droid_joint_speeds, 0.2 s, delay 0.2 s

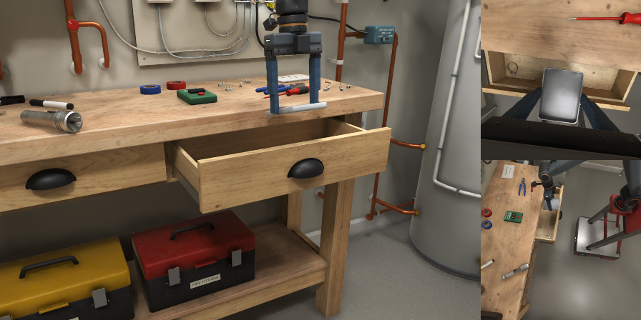R joints -9 27 97 2 64 8, 627 91 880, -14 1 -99, -1 -100 -1, 99. Torso joints 518. Camera -129 597 1098, 84 -40 -37, -43 -90 -1

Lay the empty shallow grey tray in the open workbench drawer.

[0.01, 0.25, -0.09, 0.00, -0.19, -0.03, 0.27, 0.000]
